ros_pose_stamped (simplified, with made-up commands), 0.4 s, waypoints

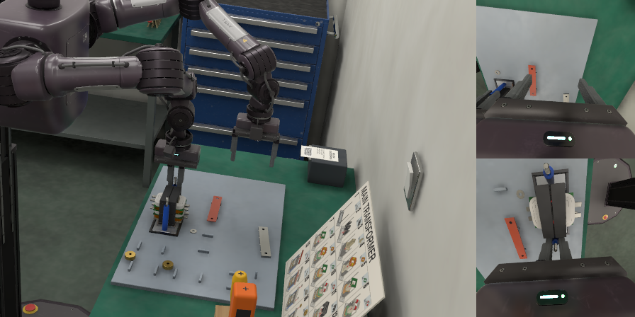R 381 58 81, 0 0 -100, -100 0 0, 12. L 571 157 147, 0 0 -100, 100 1 0, 95. Base. Camera 618 -1462 975, -5 89 -46, 99 11 12
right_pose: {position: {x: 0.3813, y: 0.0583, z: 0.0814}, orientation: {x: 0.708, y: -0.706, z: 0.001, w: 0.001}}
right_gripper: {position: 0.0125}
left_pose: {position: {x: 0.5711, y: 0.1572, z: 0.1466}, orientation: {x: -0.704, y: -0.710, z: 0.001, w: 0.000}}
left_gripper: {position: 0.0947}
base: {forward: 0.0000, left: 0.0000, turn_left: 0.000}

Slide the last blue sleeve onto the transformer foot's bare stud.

right_pose: {position: {x: 0.3814, y: 0.0583, z: 0.0816}, orientation: {x: 0.708, y: -0.706, z: 0.000, w: 0.001}}
right_gripper: {position: 0.0275}
left_pose: {position: {x: 0.5712, y: 0.1571, z: 0.1467}, orientation: {x: -0.704, y: -0.710, z: 0.002, w: 0.000}}
left_gripper: {position: 0.0547}
